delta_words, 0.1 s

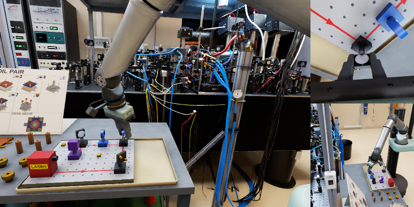R -102 273 543, 18 96 22, -78 0 63, 29. Camera 334, 1 27 96, 100 -4 0

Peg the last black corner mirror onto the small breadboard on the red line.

R down 2 open 15
